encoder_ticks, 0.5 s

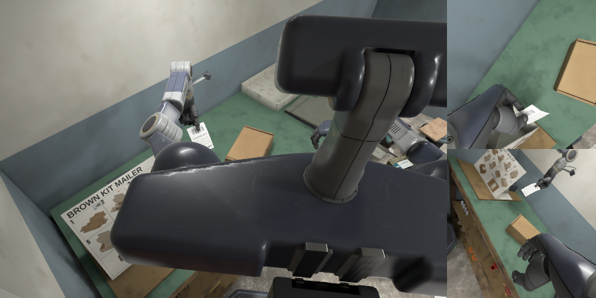R joints 41 66 -80 57 101 -70 -72, 571 -191 1054, 1 1 -100, 19 98 1, 30, tips 15 25 124, 21 69 125, 4 70 125, -12 70 121, -27 72 109. L joints 26 74 -56 27 55 -97 35, 591 311 1094, -56 -41 -72, -55 -47 69, 0, tips 16 -40 123, 17 -53 124, 7 -44 67, -10 -41 59, -22 -40 53. Torso joints 785. Base. Camera -188 115 1840, 67 8 -74, 10 -99 -1
2513,2801,1133,2696,3192,1256,1228,30,15,25,124,21,69,125,4,70,125,-12,70,121,-27,72,109,2343,2890,1414,2356,2672,950,2448,0,16,-40,123,17,-53,124,7,-44,67,-10,-41,59,-22,-40,53,785,0,0,2048

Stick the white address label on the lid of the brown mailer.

2468,2804,1150,2588,3213,1201,1103,30,15,24,124,21,69,125,4,69,125,-12,70,121,-27,71,109,2272,2882,1360,2388,2698,952,2316,0,15,-43,122,16,-52,124,6,-44,67,-10,-41,59,-21,-40,54,785,0,0,2048
